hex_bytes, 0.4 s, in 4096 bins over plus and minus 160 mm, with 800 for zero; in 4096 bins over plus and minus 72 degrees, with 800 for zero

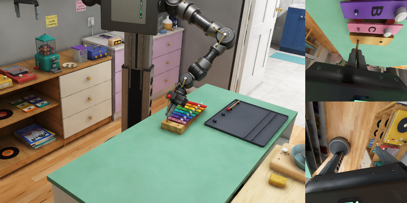R -690 402 1848, 0 100 0, -97 0 24, 110. L 124 819 1522, -46 77 -45, 71 0 -71, 6. Base. Camera 1688, 2 44 90, 100 -5 0

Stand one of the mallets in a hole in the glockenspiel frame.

80080080080080080000085B7FD860800800800FFF800800800
